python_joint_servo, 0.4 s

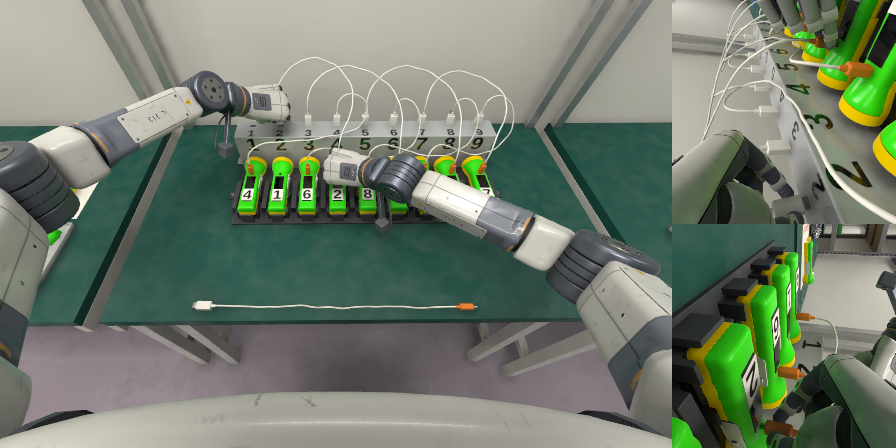R joints 51 28 -70 88 -142 25 138, 656 -5 72, 80 6 -60, -1 100 8, 0, tips 15 37 123, 17 58 125, 7 45 63, -10 43 56, -22 42 51. L joints 75 32 -85 61 -69 29 89, 772 141 133, 69 -1 -73, -6 100 -6, 4, tips 15 -33 124, 16 -59 125, 6 -45 62, -10 -43 56, -22 -42 51. Torso joints 704. Base. Head 0 55. Camera 119 -1 605, 57 0 -82, 0 -100 0
right.servo_j([0.883, 0.495, -1.221, 1.535, -2.480, 0.429, 2.414])
right.gripper.move(0.000)
right.move_thumb(0.015, 0.037, 0.123)
right.move_index(0.017, 0.058, 0.125)
right.move_middle(0.007, 0.045, 0.063)
right.move_ring(-0.010, 0.043, 0.056)
right.move_little(-0.022, 0.042, 0.051)
left.servo_j([1.312, 0.550, -1.488, 1.057, -1.202, 0.503, 1.551])
left.gripper.move(0.004)
left.move_thumb(0.015, -0.033, 0.124)
left.move_index(0.016, -0.059, 0.125)
left.move_middle(0.006, -0.045, 0.062)
left.move_ring(-0.010, -0.043, 0.056)
left.move_little(-0.022, -0.042, 0.051)
torso.move(0.704)
base.move(0.000, 0.000, 0.000)
head.move(0.001, 0.961)

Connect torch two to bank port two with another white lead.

right.servo_j([0.893, 0.490, -1.236, 1.515, -2.459, 0.427, 2.404])
right.move_thumb(0.019, 0.052, 0.118)
right.move_index(0.019, 0.041, 0.118)
right.move_ring(-0.011, 0.043, 0.056)
right.move_little(-0.021, 0.041, 0.051)
left.servo_j([1.262, 0.597, -1.501, 1.159, -1.276, 0.325, 1.519])
left.gripper.move(0.000)
left.move_thumb(0.019, -0.049, 0.119)
left.move_index(0.019, -0.042, 0.118)
left.move_ring(-0.010, -0.044, 0.055)
